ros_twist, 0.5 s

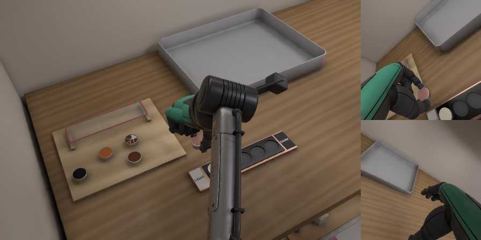R 463 44 1122, 0 0 -100, 100 0 0, 96, tips 15 -12 123, 21 106 124, 4 106 125, -13 107 122, -28 104 102. L 503 419 865, 0 1 -100, -99 -16 0, 12, tips 15 -28 124, 15 -67 125, 7 -44 66, -10 -40 59, -21 -40 54. Base. Camera 96 556 1360, 68 -17 -71, -29 -96 -4

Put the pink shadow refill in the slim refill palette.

right_twist: {linear: {x: 0.000, y: 0.000, z: 0.000}, angular: {x: 0.00, y: 0.00, z: 0.00}}
right_gripper: {position: 0.096}
right_thumb: {thumb_x: 0.000, thumb_y: 0.000, thumb_z: 0.000}
right_index: {index_x: 0.000, index_y: 0.000, index_z: 0.000}
right_middle: {middle_x: 0.000, middle_y: 0.000, middle_z: 0.000}
right_ring: {ring_x: 0.000, ring_y: 0.000, ring_z: 0.000}
right_little: {little_x: 0.000, little_y: 0.000, little_z: 0.000}
left_twist: {linear: {x: -0.060, y: -0.088, z: -0.033}, angular: {x: 0.00, y: 0.00, z: 0.00}}
left_gripper: {position: 0.000}
left_thumb: {thumb_x: 0.000, thumb_y: 0.000, thumb_z: 0.000}
left_index: {index_x: 0.000, index_y: 0.000, index_z: 0.000}
left_middle: {middle_x: 0.000, middle_y: -0.002, middle_z: -0.008}
left_ring: {ring_x: -0.002, ring_y: -0.003, ring_z: -0.003}
left_little: {little_x: -0.001, little_y: -0.002, little_z: -0.004}
cmd_vel: {linear: {x: 0.000, y: 0.000}, angular: {z: 0.000}}
